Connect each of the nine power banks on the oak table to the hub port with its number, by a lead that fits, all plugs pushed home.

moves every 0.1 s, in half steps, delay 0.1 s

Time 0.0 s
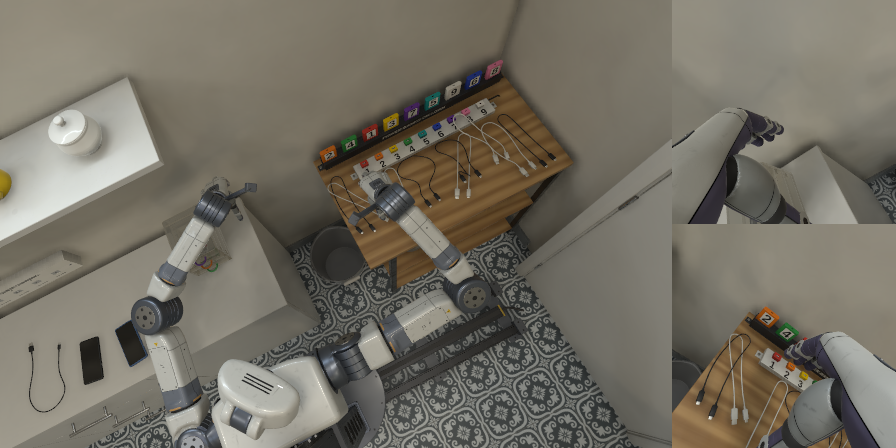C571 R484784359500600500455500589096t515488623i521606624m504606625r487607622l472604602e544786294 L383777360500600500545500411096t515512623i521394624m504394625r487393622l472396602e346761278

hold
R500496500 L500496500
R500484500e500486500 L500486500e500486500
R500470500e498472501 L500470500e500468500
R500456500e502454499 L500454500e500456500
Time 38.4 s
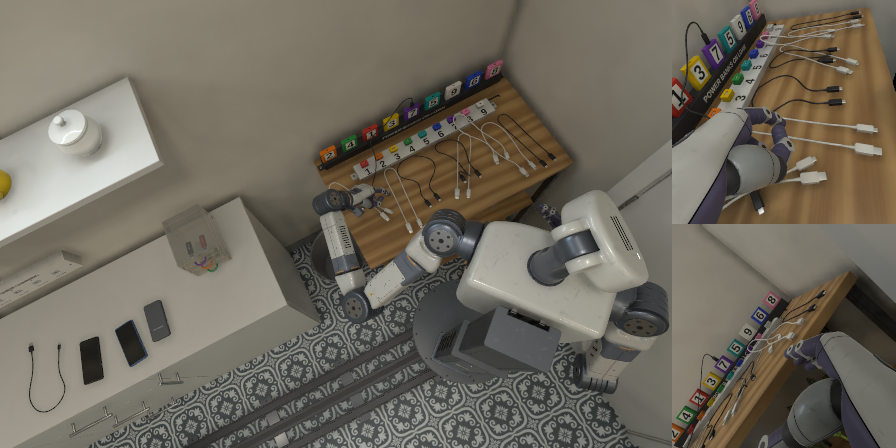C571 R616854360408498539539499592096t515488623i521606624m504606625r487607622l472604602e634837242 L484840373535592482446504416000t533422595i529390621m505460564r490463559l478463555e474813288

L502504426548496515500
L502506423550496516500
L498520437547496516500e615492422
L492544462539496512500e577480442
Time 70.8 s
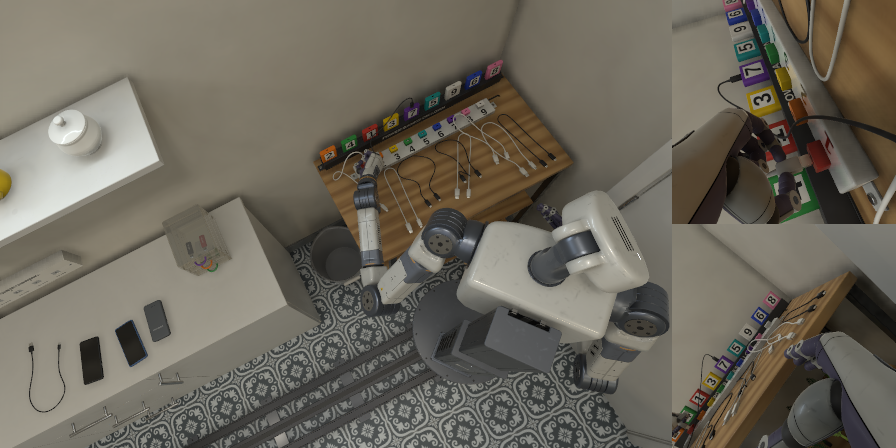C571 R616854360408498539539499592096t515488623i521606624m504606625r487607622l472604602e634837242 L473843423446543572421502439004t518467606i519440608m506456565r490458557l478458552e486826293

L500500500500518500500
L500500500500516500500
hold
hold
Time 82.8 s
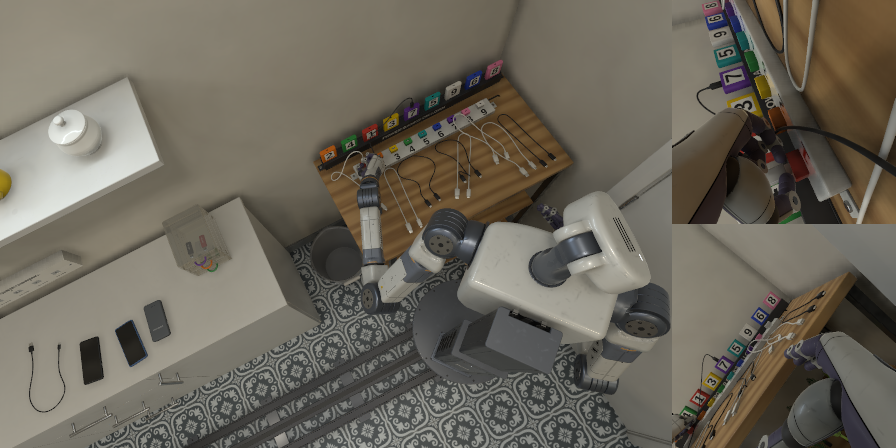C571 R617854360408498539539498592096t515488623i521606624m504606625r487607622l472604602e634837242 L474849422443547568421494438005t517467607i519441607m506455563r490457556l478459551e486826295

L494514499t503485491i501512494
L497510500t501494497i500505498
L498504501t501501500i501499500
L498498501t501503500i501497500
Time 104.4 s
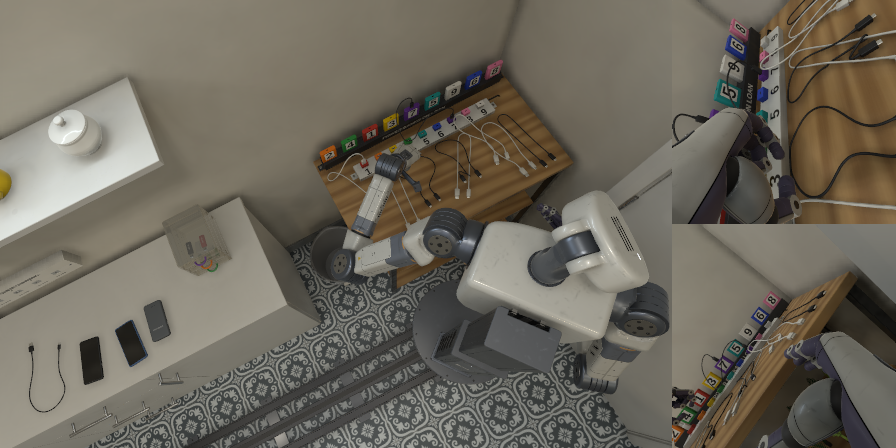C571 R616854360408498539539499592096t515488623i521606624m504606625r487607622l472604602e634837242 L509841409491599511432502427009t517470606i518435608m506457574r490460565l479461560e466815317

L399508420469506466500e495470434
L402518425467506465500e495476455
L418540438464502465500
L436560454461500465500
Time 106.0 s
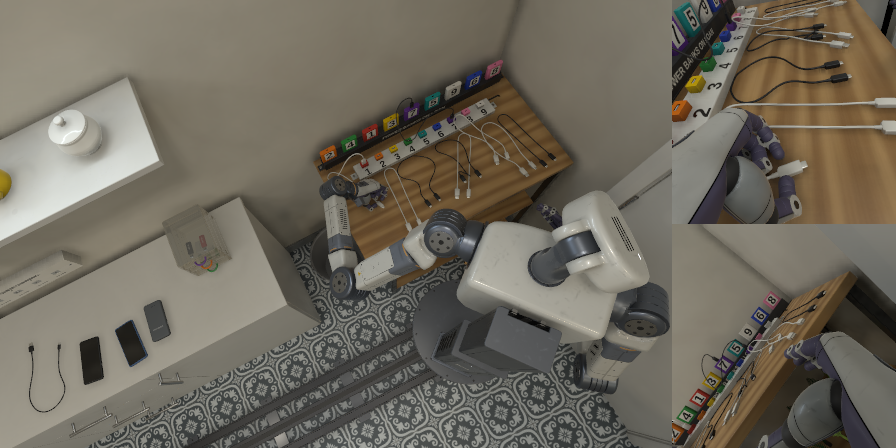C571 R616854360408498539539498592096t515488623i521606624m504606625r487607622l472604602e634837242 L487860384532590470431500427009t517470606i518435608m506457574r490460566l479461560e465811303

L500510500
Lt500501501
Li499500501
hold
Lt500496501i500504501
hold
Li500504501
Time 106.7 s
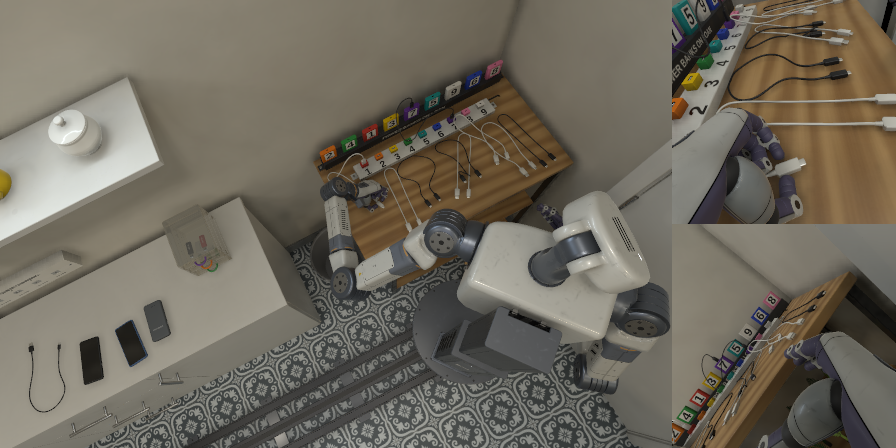C571 R617854360408498539539498592096t515488623i521606624m504606625r487607622l472604602e634837242 L487861384532590471431500427009t518470606i518436607m506457574r490460566l479461560e466811303

Lt499497500i500505500
Li500505500
Lt499502500
Lt499501500i500501500
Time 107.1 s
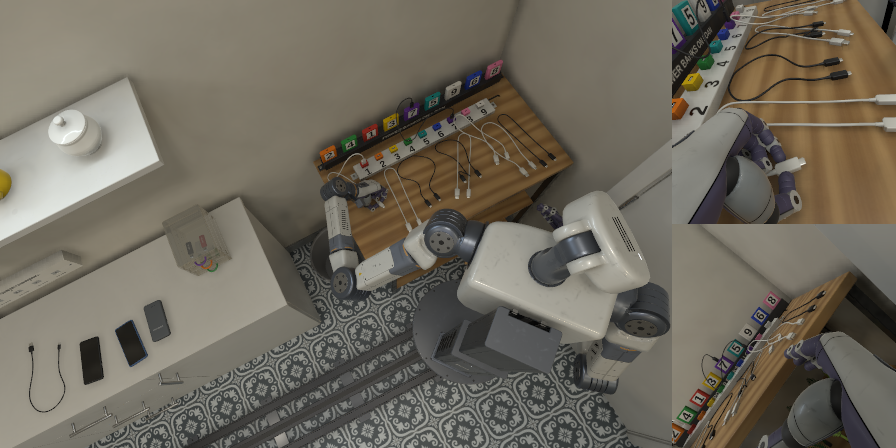C571 R617854360408498539539498592096t515488623i521606624m504606625r487607622l472604602e634837242 L487861384532590471431501427003t518466606i518440607m506457574r490460566l479461560e466811303

Lt500498499i501503499m500500498r500500498l500499498
Lt500494497i501505497m500500497r500500497l500500497
Lt500494497m500500497l501500497
Lt500493498i501507498m500500497r500500497l501500497
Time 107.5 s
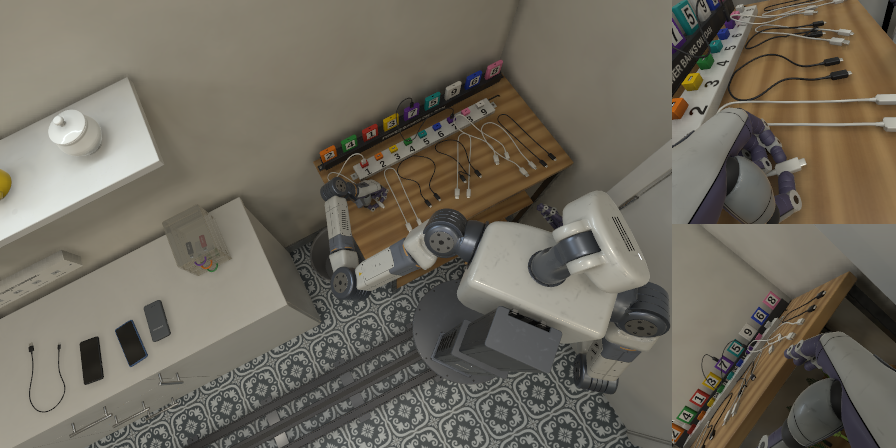C571 R617854360408498539539499592096t515488623i521606624m504606625r487607622l472604602e634837242 L487861384532590471431501427003t519467605i519442607m506457573r490460565l479461559e466811303

Lm500500497r500500497
L498492501m500500497l500500498
L498468501501502502500m500500497r500500497l500500498
L499438514513504510500t500492497i501508496m500500497l500500498
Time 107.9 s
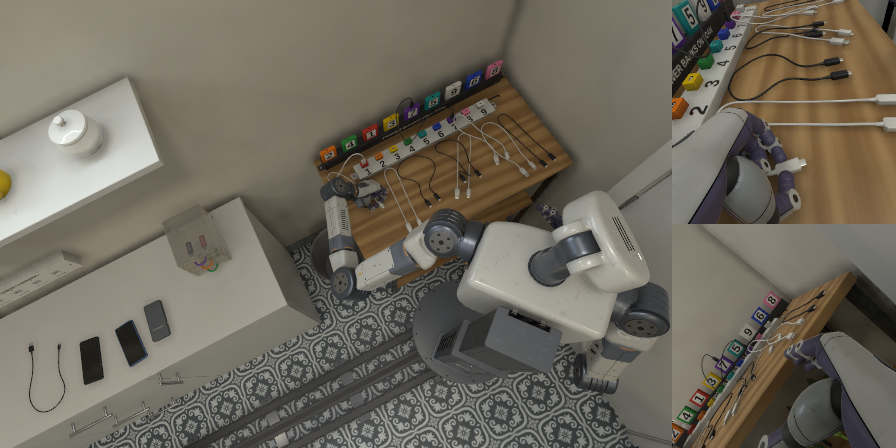C571 R617854360408498539539498592096t515488623i521606624m504606625r487607622l472604602e634837242 L487861384532590470431500427002t518466606i519442608m506456569r491460561l479461555e466811303

L500414531528508521500t500495498i500506497m500500497r500499497l500499498
L502412553542512530500t500497499i500504498m500500497l500499498
L502424568551516534500m500499498r499499499
L500440580555518533500r499498499l500499499
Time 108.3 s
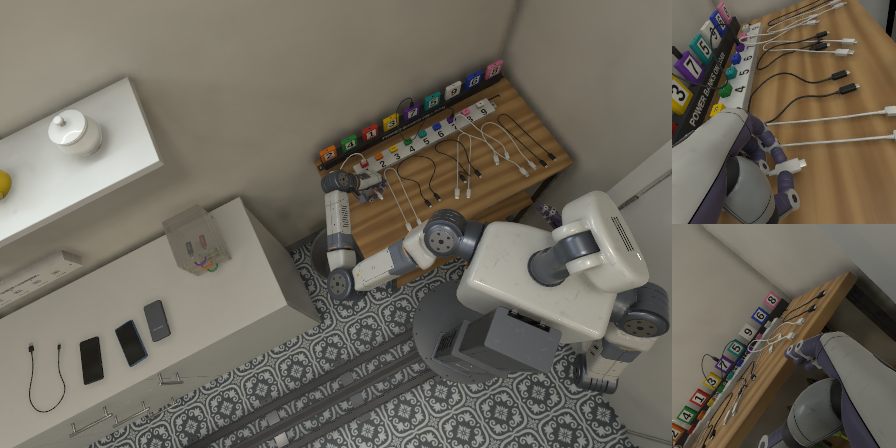C571 R616854360408498539539498592096t515488623i521606624m504606625r487607622l472604602e634837242 L486846390519597485428504431001t518465606i518442608m506456565r491459558l479460553e464808303

L499448584557518531500m500499500l500499500
L498450587559514532500t501496498i501505497
L500452585559508534500t501495498i501506497l500499500
L500454585556500537500t501494497m500500499r500499499l500499499
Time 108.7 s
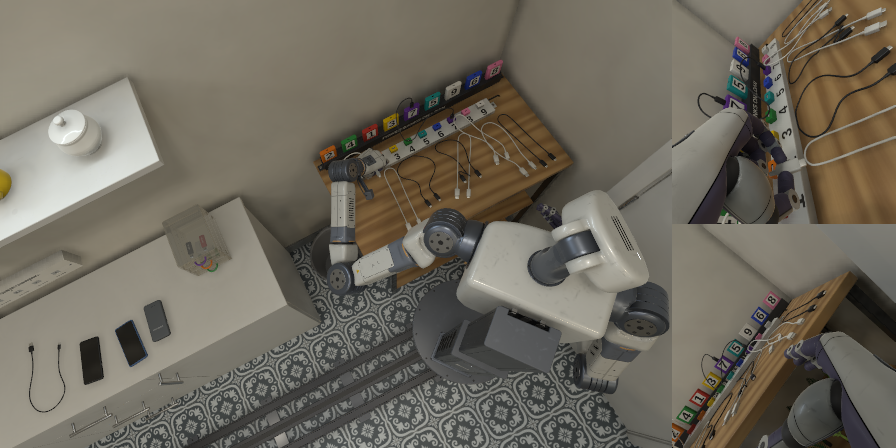C571 R616854360408498539539499592096t515488623i521606624m504606625r487607622l472604602e634837242 L485835408498598522419511443002t518466606i518442608m506455564r490458557l478459552e464810308

L500454585554494541500t501493497i502507496
L501456590554488544500t501492497i502508496
L502458588552486545500
L497474588551486544500
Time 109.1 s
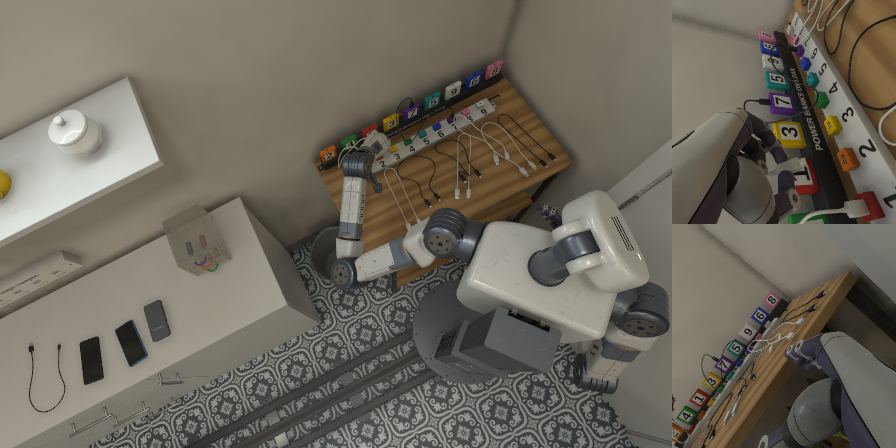C571 R616854360408498539539499592096t515488623i521606624m504606625r487607622l472604602e634837242 L484826426472579554417509444002t518465606i519442608m506455563r490457556l478458551e466815313

L489498584547490542500
L481524575540494537500
L480536558531500529500
L483536537521502519500
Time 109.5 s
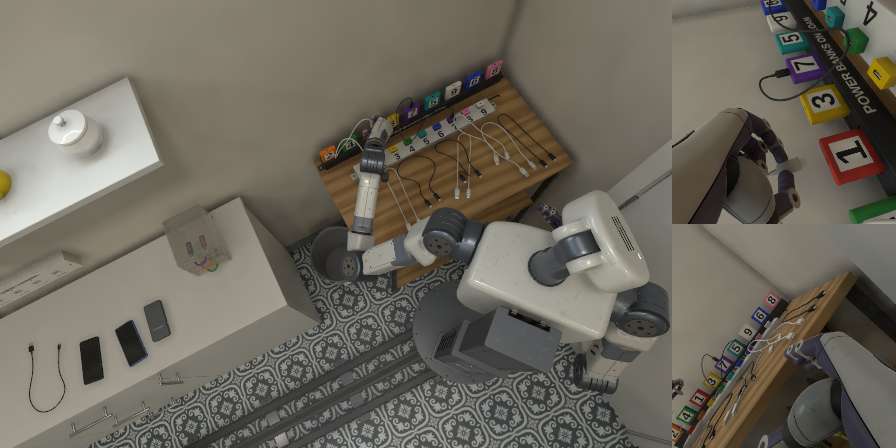C571 R616854360408498539539499592096t515488623i521606624m504606625r487607622l472604602e634837242 L482822444449547572420504441002t518465606i519442608m506455563r490457556l478458551e473822319

L490522516
Lt501496498i500506496
Lt501498499i500504497
L500502500m500500501r500500501l501501501
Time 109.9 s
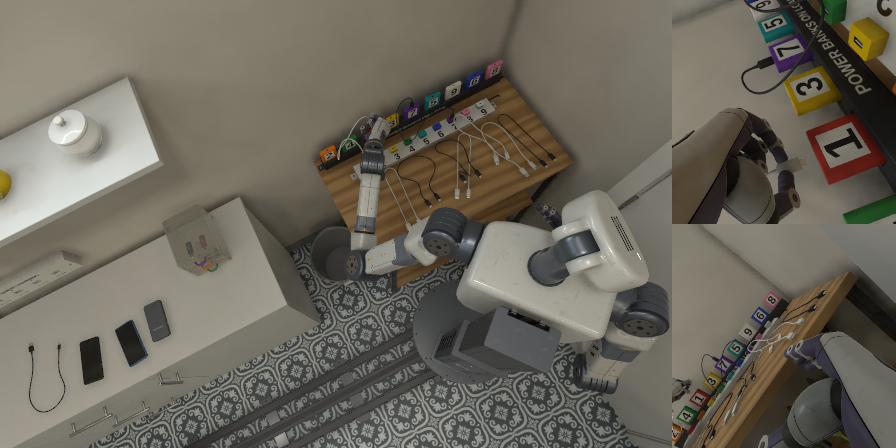C571 R616854360408498539539499592096t515488623i521606624m504606625r487607622l472604602e634837242 L480826448446536577419503442002t518465606i519442608m506455563r490457556l478458551e475824320

Lt500497499
Lr500501501
hold
hold
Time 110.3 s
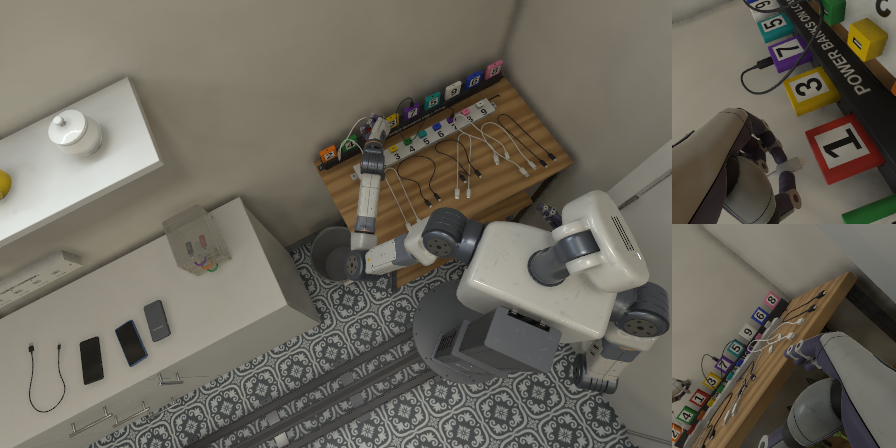C571 R616854360408498539539499592096t515488623i521606624m504606625r487607622l472604602e634837242 L480826448446536576419503442003t519466606i519442608m506455564r490457557l479459552e475824320

L500508500501504504500
L501514502503510510500
L500514500
L500506500501504504500
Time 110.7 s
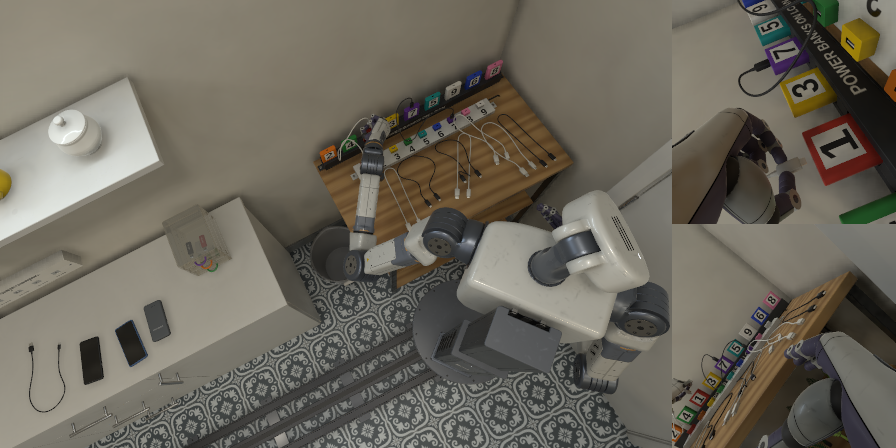C571 R616854360408498539539499592096t515488623i521606624m504606625r487607622l472604602e634837242 L480828449448534578417501444003t519466606i519442608m506455564r490458557l479459552e473822319

hold
hold
L501502502
L501502502
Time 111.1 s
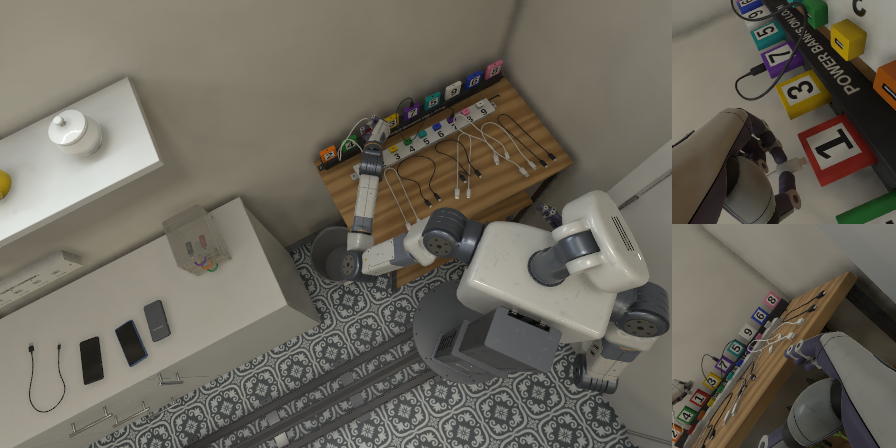C571 R616854360408498539539499592096t515488623i521606624m504606625r487607622l472604602e634837242 L480828449448532579416499446003t519466606i519442608m506455564r490458557l479459552e472821318

L501502502
hold
hold
hold
L500500500500496497500
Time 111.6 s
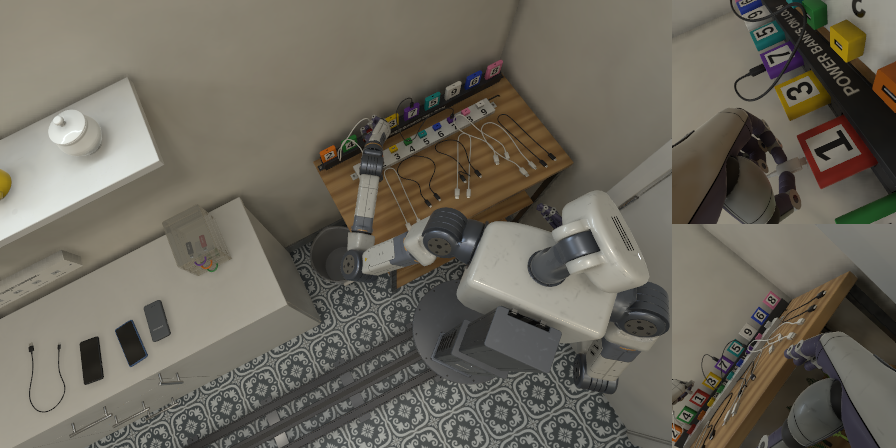C571 R616854360408498539539499592096t515488623i521606624m504606625r487607622l472604602e634837242 L480829449448532579416499446003t519466606i519442608m506455564r490458557l479459552e472822319

L500500500500492497500
L500502500500494497500
L500504500
L498508501
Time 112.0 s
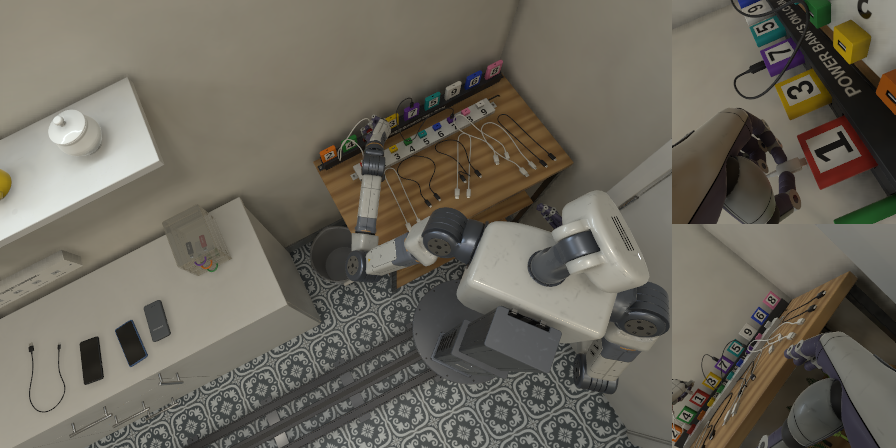C571 R616854360408498539539499592096t515488623i521606624m504606625r487607622l472604602e634837242 L480829449446533578418501443003t518466606i519442608m506455564r490458557l479459552e475824319

L499508498
L500506500
Lt501495498m500500501
L498504501t502494498i501505498m501500500r500499499
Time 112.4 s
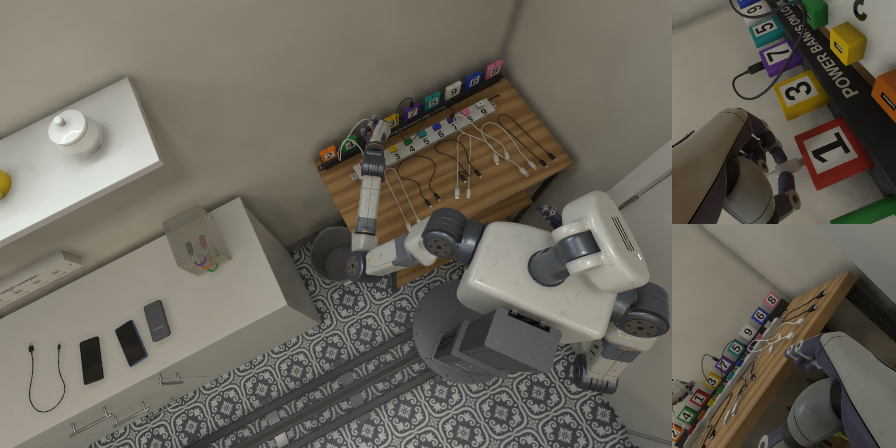C571 R616854360408498539539498592096t515488623i521606624m504606625r487607622l472604602e634837242 L480829449446533578418501443003t518466606i519442608m506455564r490458557l479459552e475824319

Lt502494497i501505497m500500499l500499499
Lt502493497i501506497
Lt502492497i501508496
Lt502488494i502512493
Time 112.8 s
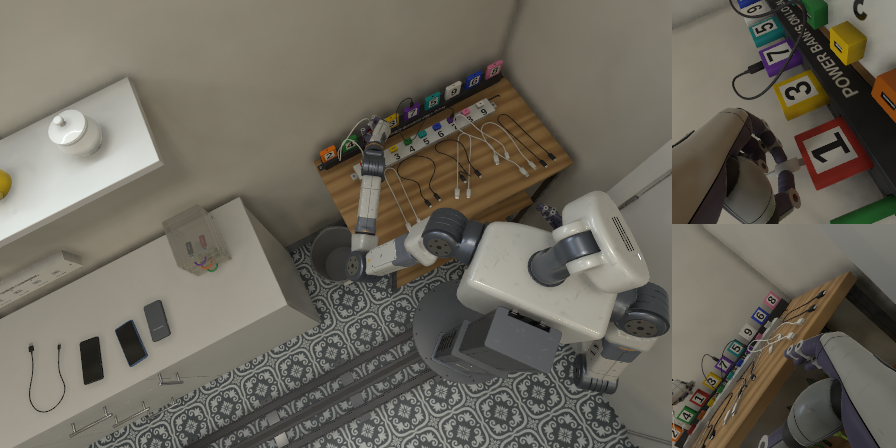C571 R616854360408498539539498592096t515488623i521606624m504606625r487607622l472604602e634837242 L480829449446533578418501443002t518465606i519442608m506455563r490457557l478458551e475824319

Lt502487493i503513492
Lt502486493i503514492
L499504498r500500499
L500506500
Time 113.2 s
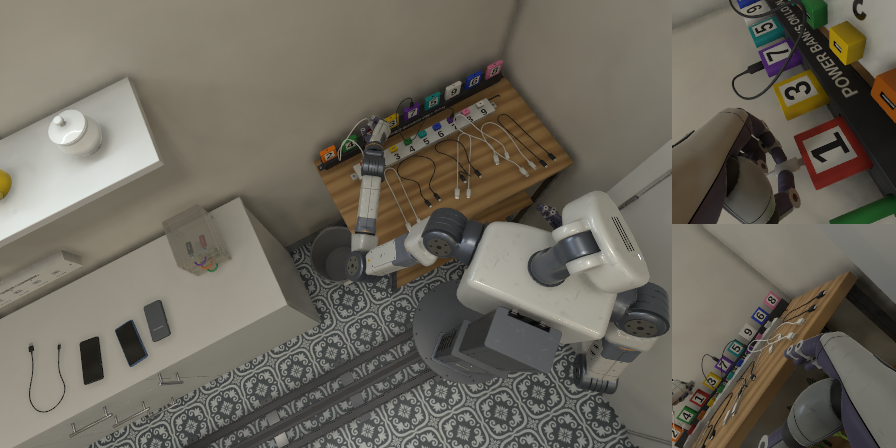C571 R616854360408498539539498592096t515488623i521606624m504606625r487607622l472604602e634837242 L480830449446533578418501443001t518465606i518442608m506455563r490457557l478458551e475824319

L500508500i503514491
hold
hold
Lt502485493i503515490
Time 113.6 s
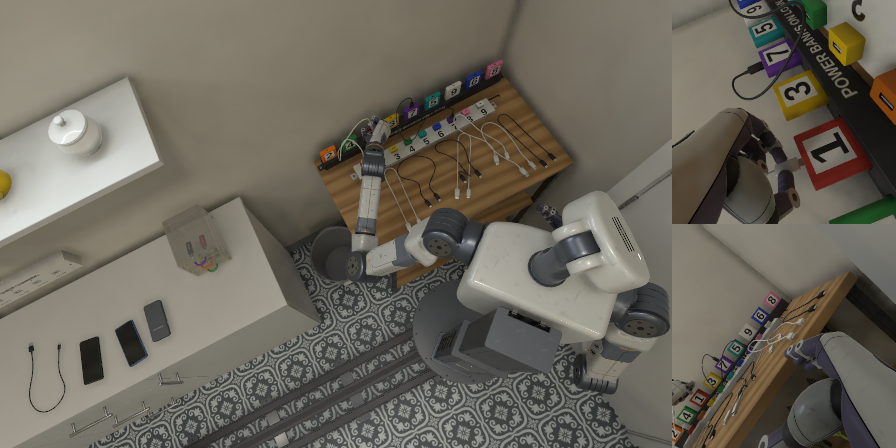C571 R616854360408498539539498592096t515488623i521606624m504606625r487607622l472604602e634837242 L480830449446533578418501443001t518465606i519442608m506455563r490457556l478458551e475824319

L498508501t503484492i504516489
L497510500t503484491
L497514500
L497518500
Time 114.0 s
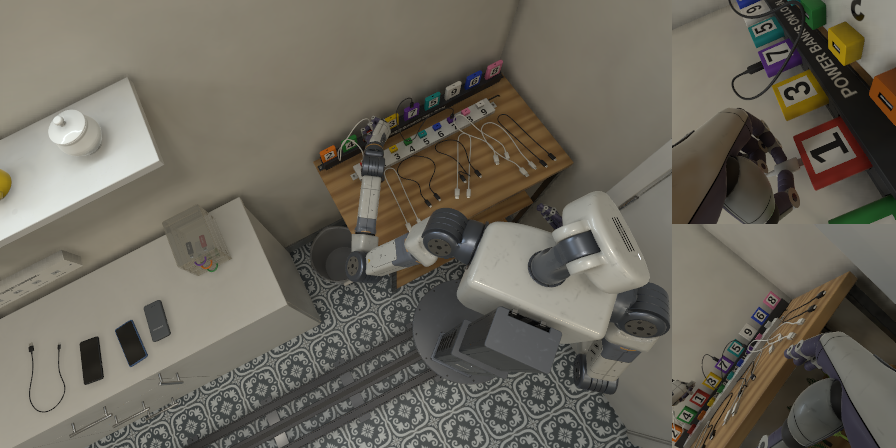C571 R617854360408498539539498592096t515488623i521606624m504606625r487607622l472604602e634837242 L480830449446533578418501443001t518465606i518442608m506455563r490457556l478458551e475824319

L497520500
L497522500
L497524500
L494524499
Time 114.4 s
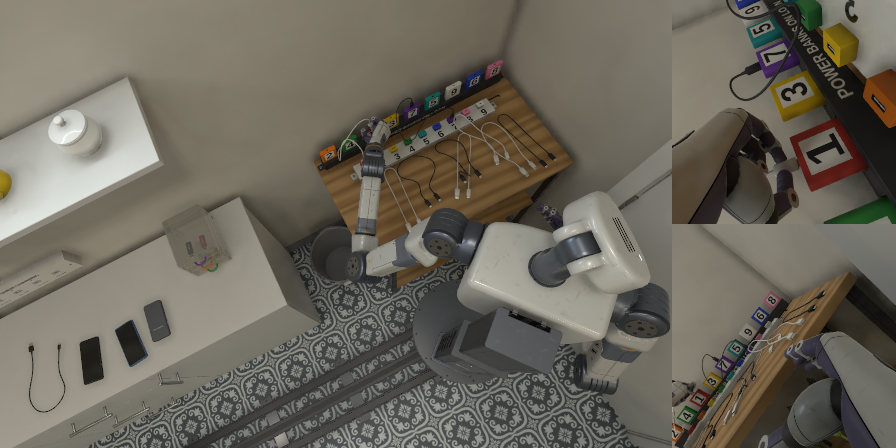C571 R617854360408498539539498592096t515488623i521606624m504606625r487607622l472604602e634837242 L480831449446532578418501443000t517464606i518442608m506455563r490457556l478458551e475824318

L496524498t504484492i504517488
Lt504485492
hold
hold
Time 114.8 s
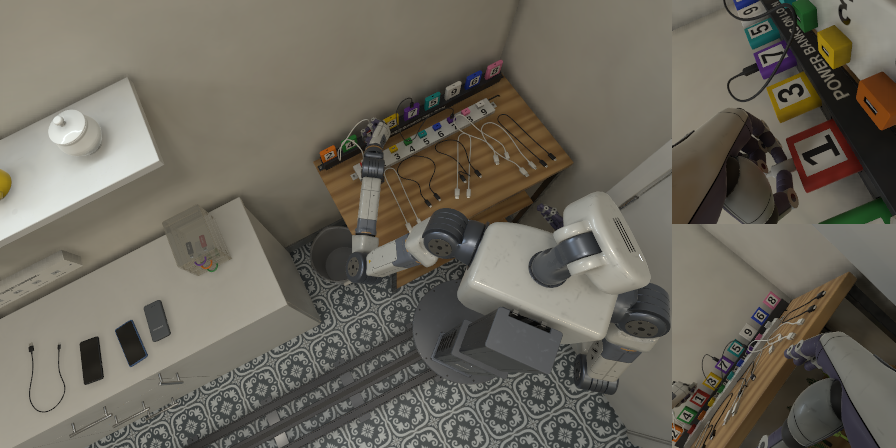C571 R617854360408498539539498592096t515488623i521606624m504606625r487607622l472604602e634837242 L479832449446532578418502443000t517464605i518442608m506455563r490457556l478458551e475824318

L497514500t504488495i503513492
L498510501t501496499i501505498
L498506501t500501500i500499500
L500502500t500503500i500497500
L500498500t500506500i499495500
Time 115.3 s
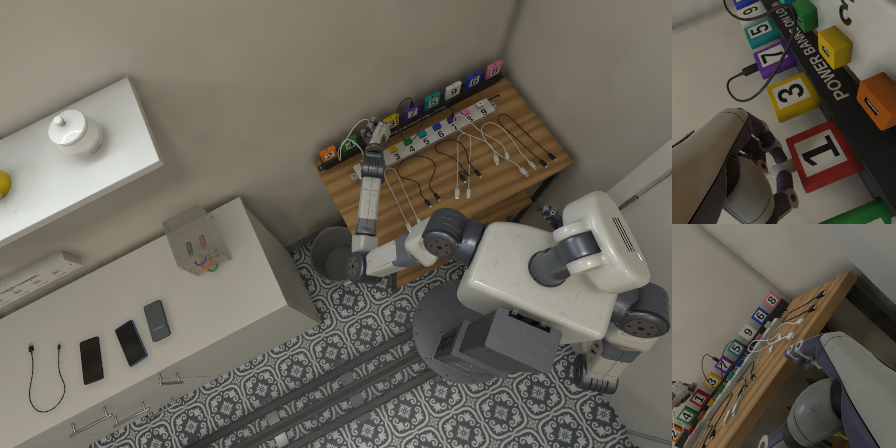C571 R617854360408498539539498592096t515488623i521606624m504606625r487607622l472604602e634837242 L479832449446533578418501443001t517465606i518441609m506455563r490457556l478458551e475824318

L502494499t500510502i499492499m500501505r500500503l501502502
L510486487491500495500t500506501i499494499m500500506r500501504l500501503e499498498
L520476471480502488500t501502500i500497499m500500506r500502507l501502506e487488497
L530468452469504484500m500500506r500501504l500501504
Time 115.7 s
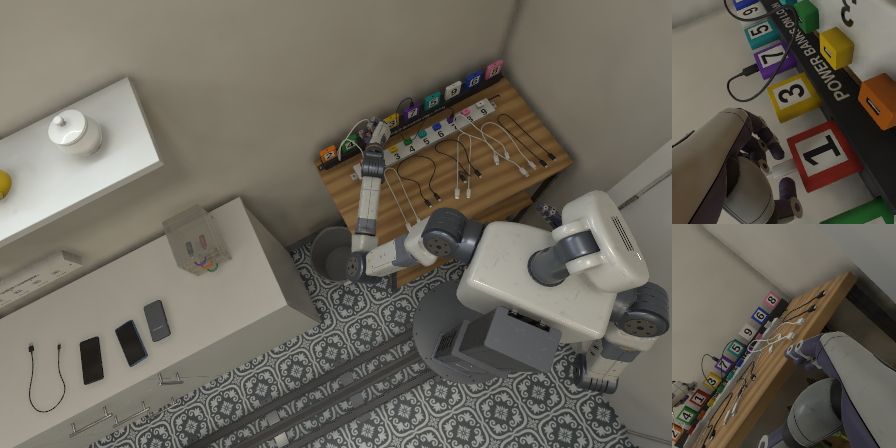C571 R616854360408498539539498592096t515488623i521606624m504606625r487607622l472604602e634837242 L480831448447535577418501443013t517473607i517434608m506456567r490458558l479459553e475824318

L536468437461506480500m500501505r499499504
L540480419455506477500r500500502l500500502
L538496404451506475500r500500502
L536512396450506474500l500500502
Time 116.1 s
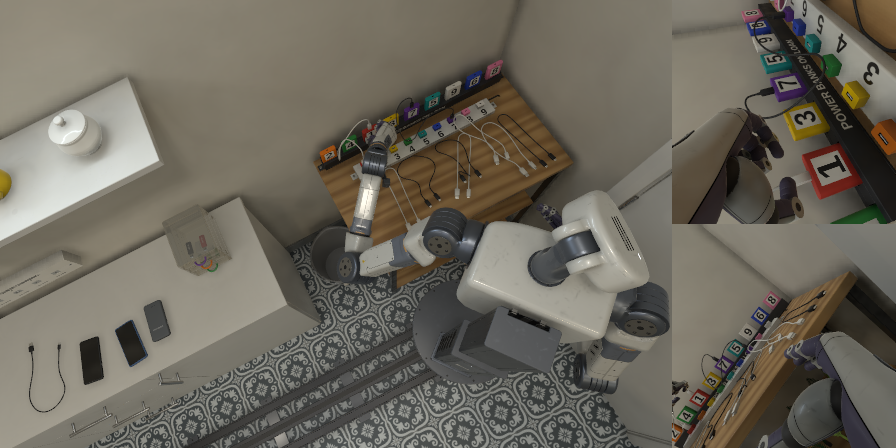C571 R616854360408498539539499592096t515488623i521606624m504606625r487607622l472604602e634837242 L487827436455559567416498446012t518472606i518434608m506457573r490458564l478460557e469818316

L535518391449506472500r500501501e481472464
L535524388449506472500r500501501
L534524390449506472500
L532526391449506472500r500500501l501501501
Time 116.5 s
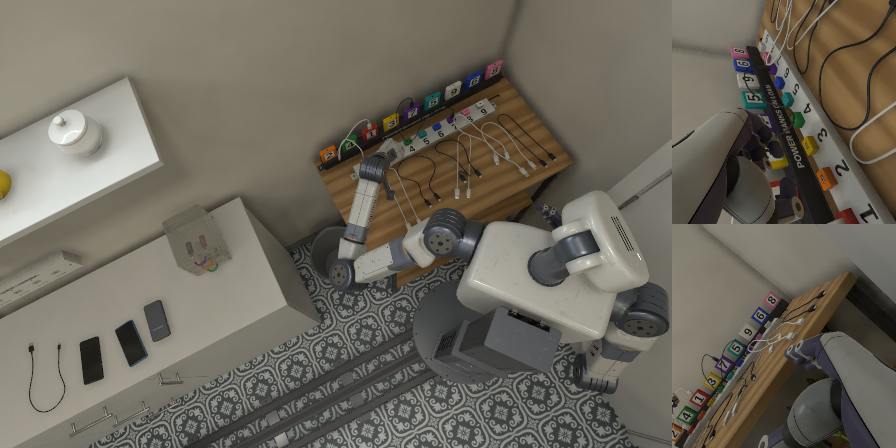C571 R616854360408498539539498592096t515488623i521606624m504606625r487607622l472604602e634837242 L495831413470585544413495451012t518472606i518434608m506457574r490459565l478460559e465812309

L532526391449506472500r500500501
L532528391450506474500
L532530391449506472500
L532536397447506473500e506492469
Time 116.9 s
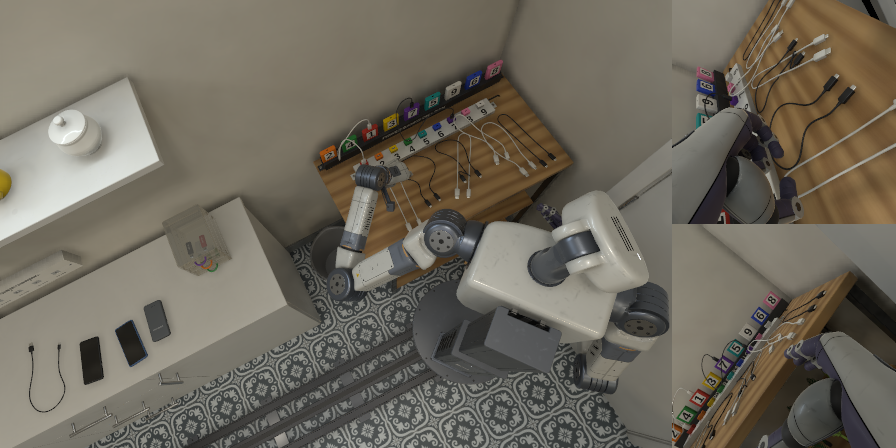C571 R616854360408498539539498592096t515488623i521606624m504606625r487607622l472604602e634837242 L502836391488598514410495456012t518472606i518434608m506457574r490460566l479461560e464808301

L528546408446506472500e522518479
L520560432449506472500e523528499
L515570455453506474500
L506568479461504480500
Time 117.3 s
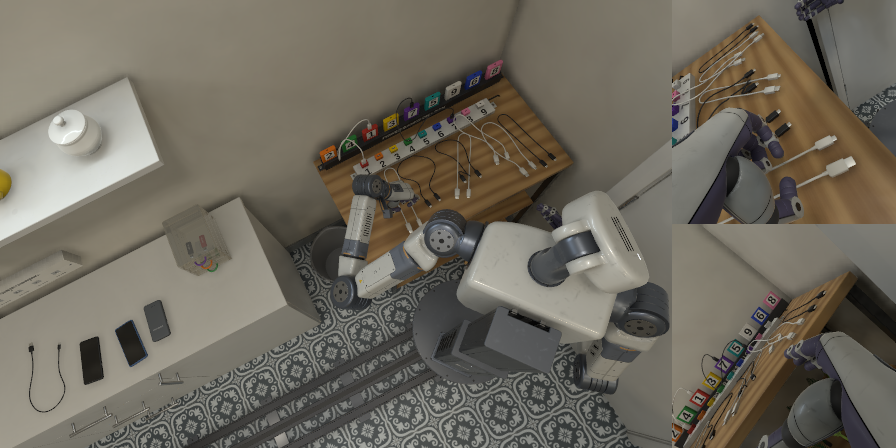C571 R616854360408498539539498592096t515488623i521606624m504606625r487607622l472604602e634837242 L508844371506598479408498461012t518472606i518434608m506457574r490460566l479461560e467810296

L502556493471504487500
L500534500484502493500
hold
hold
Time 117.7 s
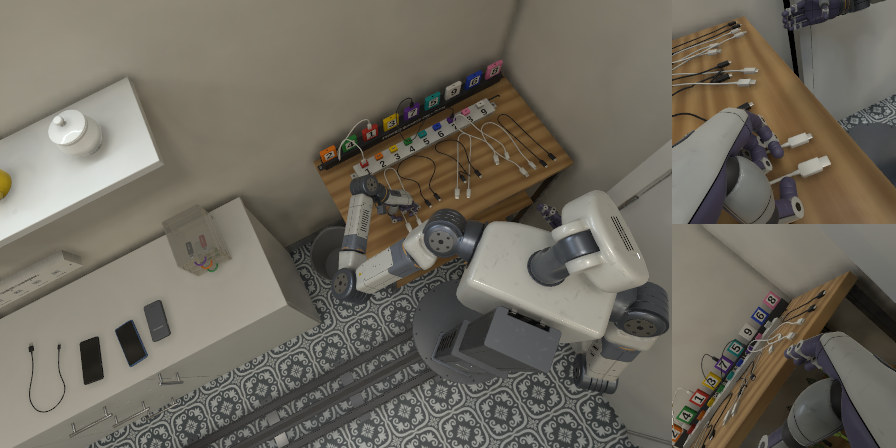C571 R616854360408498539539499592096t515488623i521606624m504606625r487607622l472604602e634837242 L509855368515590459407500464012t518472606i518434608m506457574r490460566l479461560e467812302

L500500500
hold
hold
L506510482
L512518464
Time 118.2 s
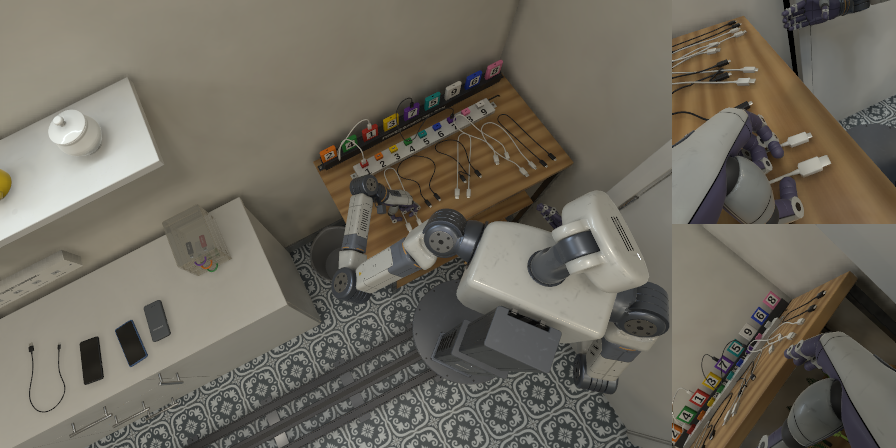C571 R616854360408498539539499592096t515488623i521606624m504606625r487607622l472604602e634837242 L509855368515590459407500464012t518472606i518434608m506457574r490460566l479461560e467812302

L505520462
L495518475
L490520490
L492520496
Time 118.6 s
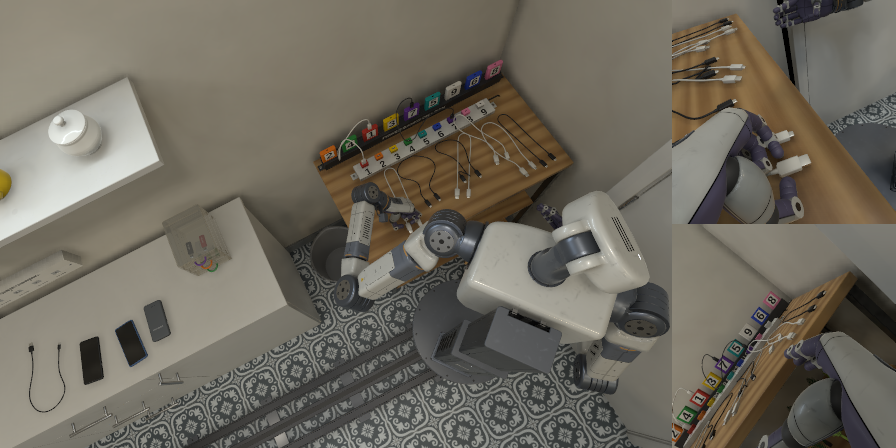C571 R616854360408498539539498592096t515488623i521606624m504606625r487607622l472604602e634837242 L510859362515590459407500464012t518472606i518434608m506457574r490460566l479461560e469811296

L496514498
L497508497500502500500
Lt499501501
hold
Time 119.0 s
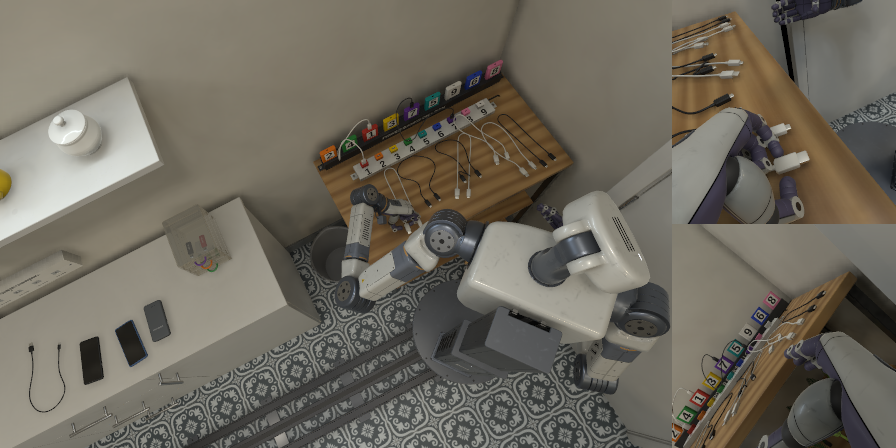C571 R617854360408498539539498592096t515488623i521606624m504606625r487607622l472604602e634837242 L509861361516590459406500465012t518472605i518433607m506457574r490460566l479461560e469811296

hold
Lt499496501i500504501
hold
hold
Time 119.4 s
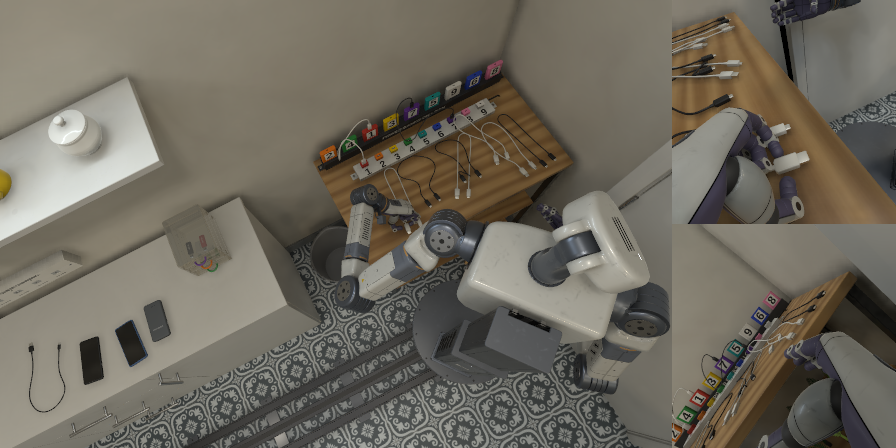C571 R617854360408498539539498592096t515488623i521606624m504606625r487607622l472604602e634837242 L509861361515590459406500465011t518471606i518434607m506457574r490460566l479461560e469811296

Li500504501
Li500505500
Lt499502500
Lt499503500i500505500
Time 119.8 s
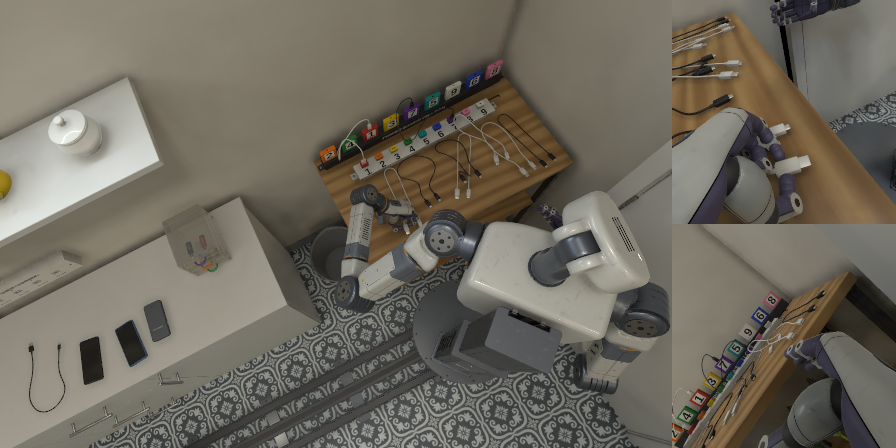C571 R617854360408498539539498592096t515488623i521606624m504606625r487607622l472604602e634837242 L509861361515590459406500465007t518469606i518438608m506457574r490460566l479461560e469811296

L497508500
Li500504501
Lt499500500i500500501
Lt500496499i501502499m500500499r500500498l500499498
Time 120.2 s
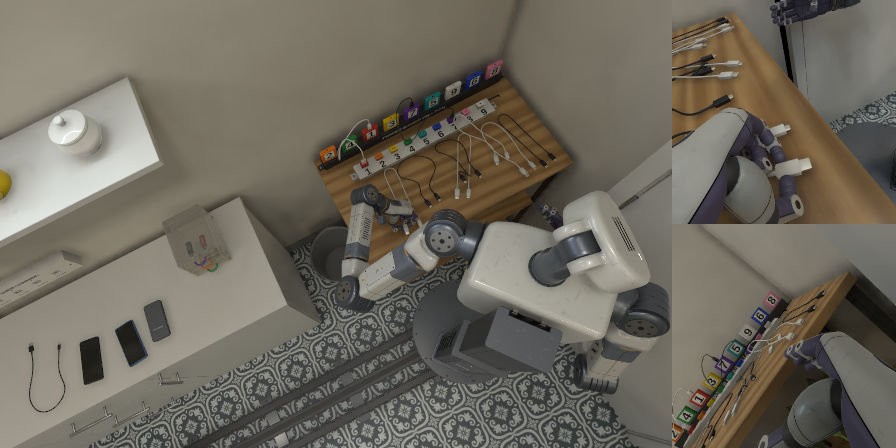C571 R617854360408498539539499592096t515488623i521606624m504606625r487607622l472604602e634837242 L509861361516590459406500465007t518470605i518441607m506457574r490460566l479461560e469811296

Lt500493498i501505497m500500497r500500497l500500497
Lt500493498l501500497
Li501507498m500500497r500500497l501500497
L498492501501498502500t500494498m500500497r500500497
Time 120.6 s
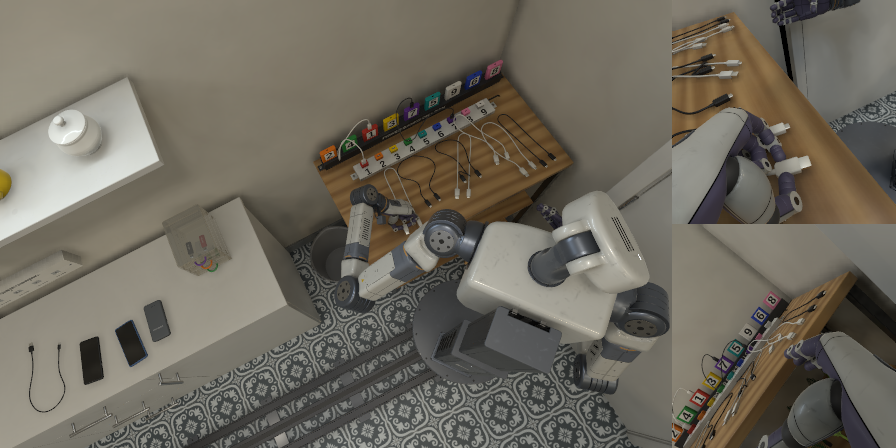C571 R616854360408498539539498592096t515488623i521606624m504606625r487607622l472604602e634837242 L509861361516590459406500465004t519467605i519440607m506457571r490460563l479461557e469811296

L498468504504498502500m500500497l500500498
L494438515513498507500t500496498m500500497r500500497l500500498
L490418532531496516500t499498499i500504498m500500497l500500498
L485422554546492525500t499499499m500500497r500500497l500499498
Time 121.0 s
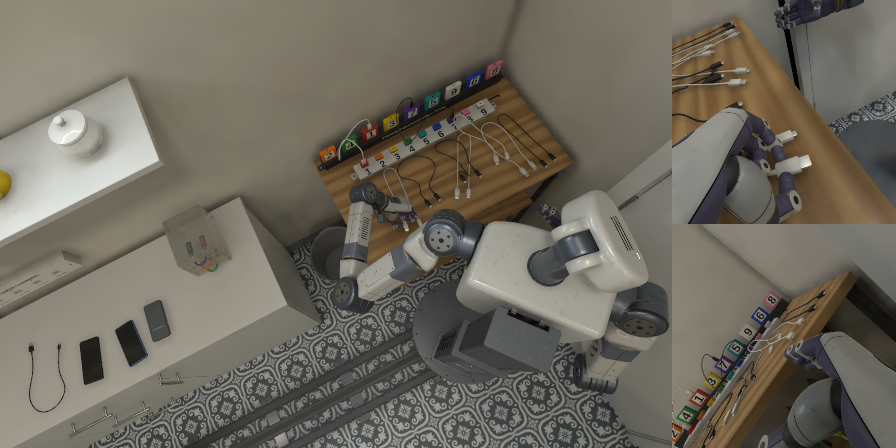C571 R616854360408498539539499592096t515488623i521606624m504606625r487607622l472604602e634837242 L508853363513593465407499464003t518467606i519441608m506457567r490460560l479461554e468810295

L480440570554492528500r500499498
L476460584555492530500t500498498i501505497m500499498l500499499
L475472590558492530500t500498499i501505498r499499499l500499499
L475476593559490532500t500499499i501504498r499499499
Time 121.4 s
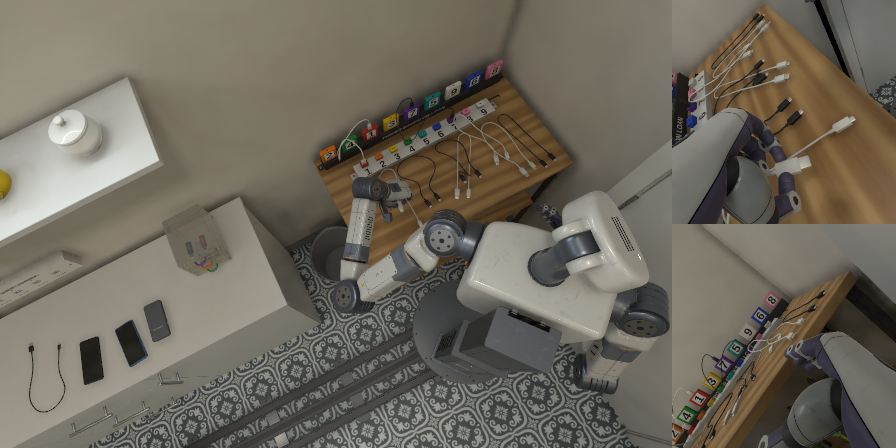C571 R616854360408498539539499592096t515488623i521606624m504606625r487607622l472604602e634837242 L503842379495600501409496458004t518467606i518441608m506456564r491459558l479460553e468809294

L474478591561490530500t500498499i501505498l500499499
L474480591561490530500i501505497m500499499r500499499e540540501
L475482593561492530500t500497498i501506497r500499499e547546503
L475484596561492533500t500496497i501507496
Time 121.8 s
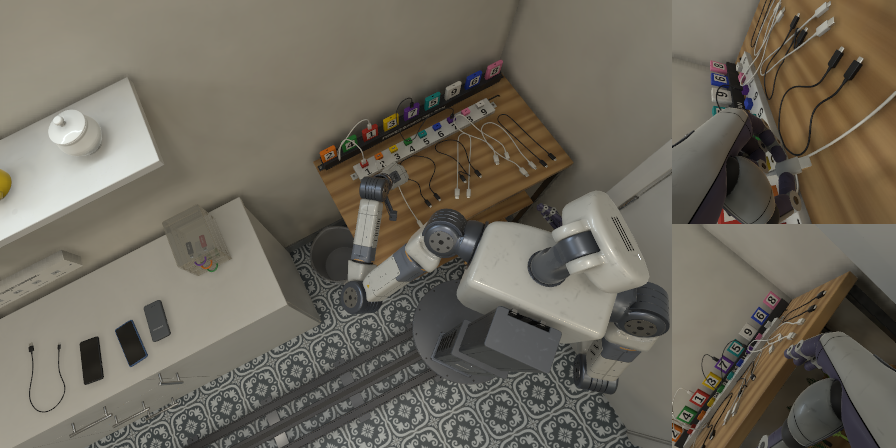C571 R616854360408498539539498592096t515488623i521606624m504606625r487607622l472604602e634837242 L498838396477591534413496451004t518467606i518441608m506455564r490458557l478459552e473815294

L475486596561490533500t500495497r500499499
L474498591558490530500i501508496
L471518588554492528500
L471536575546494525500
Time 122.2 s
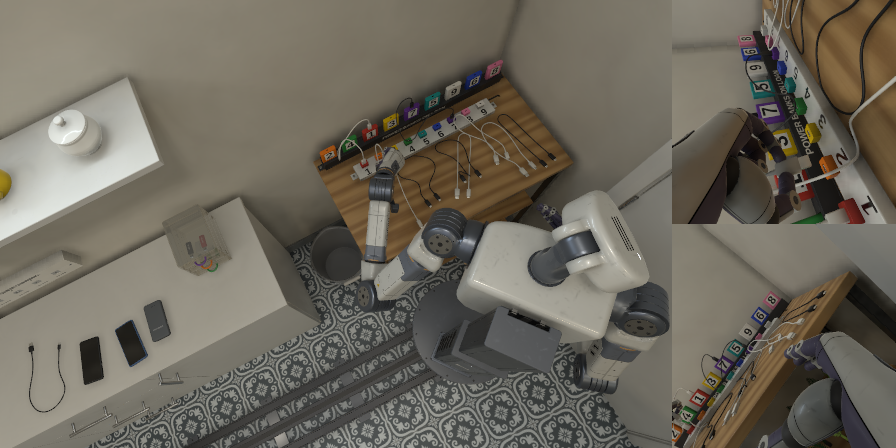C571 R616854360408498539539499592096t515488623i521606624m504606625r487607622l472604602e634837242 L491834418455560566417500444004t518467606i518441608m506455563r490457556l478458551e483825297

L474544560536496519500
L483536540526496513500
L492520519
L498508504504500502500t500496498i501507496
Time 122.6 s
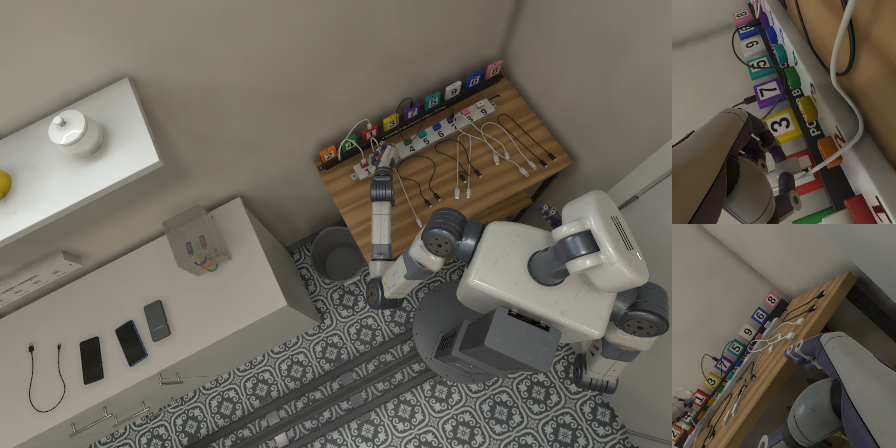C571 R616854360408498539539499592096t515488623i521606624m504606625r487607622l472604602e634837242 L487840429447539575419503442004t518467606i518441608m506455563r490457556l478458551e490830299

Lt500499499i501505498
Li501504498
Lm500501501r500500501
L503504500499504498500l500500501
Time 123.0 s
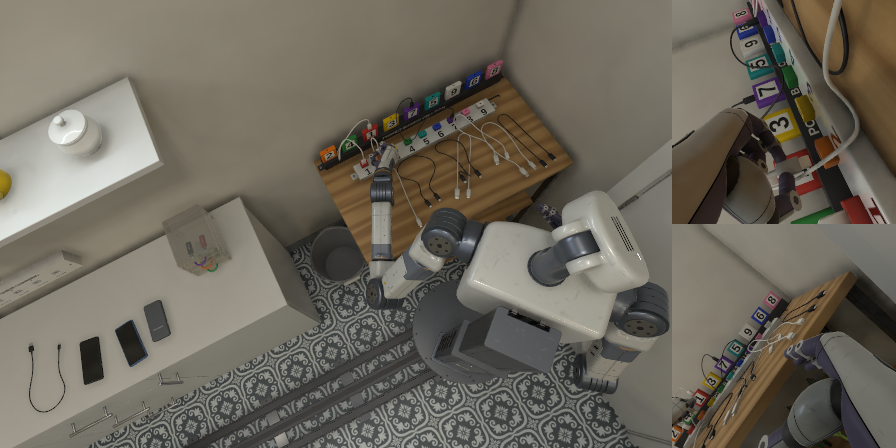C571 R616854360408498539539498592096t515488623i521606624m504606625r487607622l472604602e634837242 L486841429447537576419503442005t518467606i518441608m506455563r490457556l478458551e490830299

L502510499499510496500m500501502
L500512500499512496500
L497512500501510494500
L500508500500506497500
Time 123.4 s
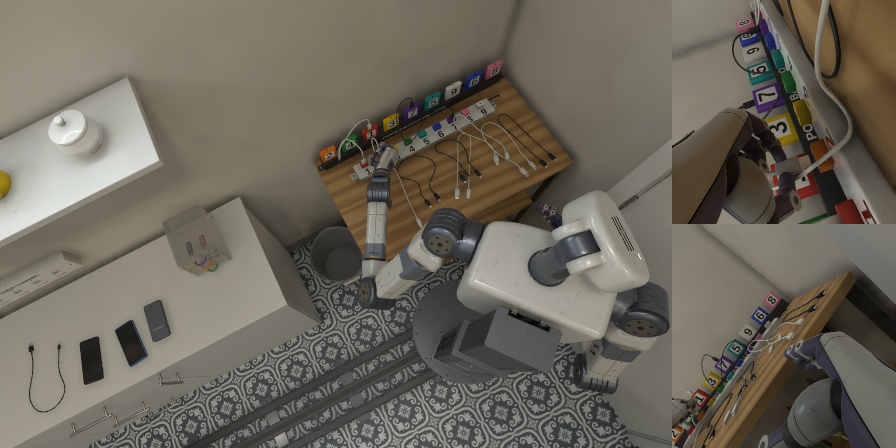C571 R616854360408498539539498592096t515488623i521606624m504606625r487607622l472604602e634837242 L487842429452539579416505446004t518467606i518441608m506456565r490457557l478458552e484826298

hold
L500500500500502500500
L500500500
Le504504499
